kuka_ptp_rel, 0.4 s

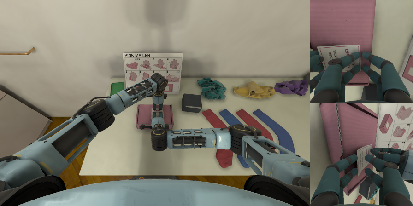R joints 42 23 -94 110 -9 -87 93, 429 -15 881, 77 1 -64, 64 1 77, 16, tips 19 -16 131, 19 16 131, -19 16 131, -19 -16 131. L joints 59 -3 -71 51 53 -85 -130, 522 -18 870, 1 0 -100, 100 -1 1, 4, tips 19 10 131, 19 -10 131, -19 -10 131, -19 10 131. Torso joints 776. Base. Head 0 54. Camera 122 0 1466, 58 0 -81, 0 -100 0

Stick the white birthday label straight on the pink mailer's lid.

R: PTP_REL {A1 -0.27, A2 0.02, A3 -0.13, A4 0.39, A5 -0.30, A6 -0.40, A7 0.07}
R: GRIP(16.3)
L: PTP_REL {A1 0.03, A2 -0.06, A3 0.01, A4 -0.15, A5 0.02, A6 0.03, A7 -0.08}
L: GRIP(3.2)
L: SET_index({index_x 0.0, index_y 0.9, index_z 1.1})
L: SET_middle({middle_x 0.0, middle_y -0.2, middle_z 1.0})
L: SET_ring({ring_x 0.0, ring_y -1.3, ring_z 0.0})
